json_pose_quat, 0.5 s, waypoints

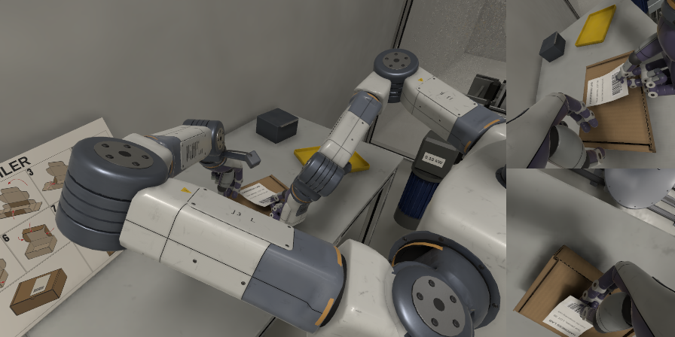R 483 -24 90, 90 -8 -42, -42 4 -91, 0, tips 15 38 125, 24 50 125, 6 49 124, -10 43 56, -22 42 51. L 543 87 123, -5 9 -99, -41 90 10, 30, tips 15 -25 125, 24 -69 126, 6 -69 126, -10 -40 66, -22 -39 60. Base. Camera 32 507 675, 59 -57 -57, -66 -75 7
{"right": {"position": [0.483, -0.024, 0.090], "rotation": [0.364, -0.569, 0.621, -0.397], "gripper": 0.000, "thumb": [0.015, 0.038, 0.125], "index": [0.024, 0.050, 0.125], "middle": [0.006, 0.049, 0.124], "ring": [-0.010, 0.043, 0.056], "little": [-0.022, 0.042, 0.051]}, "left": {"position": [0.543, 0.087, 0.123], "rotation": [0.012, 0.212, -0.976, -0.051], "gripper": 0.030, "thumb": [0.015, -0.025, 0.125], "index": [0.024, -0.069, 0.126], "middle": [0.006, -0.069, 0.126], "ring": [-0.010, -0.040, 0.066], "little": [-0.022, -0.039, 0.060]}, "base": [0.000, 0.000, 0.000]}

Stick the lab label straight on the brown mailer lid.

{"right": {"position": [0.482, -0.024, 0.088], "rotation": [0.362, -0.570, 0.621, -0.397], "thumb": [0.016, 0.048, 0.122], "index": [0.023, 0.045, 0.124], "middle": [0.006, 0.050, 0.124], "little": [-0.021, 0.041, 0.052]}, "left": {"position": [0.552, 0.048, 0.112], "gripper": 0.029, "index": [0.023, -0.069, 0.125], "middle": [0.006, -0.069, 0.125], "little": [-0.021, -0.039, 0.059]}}
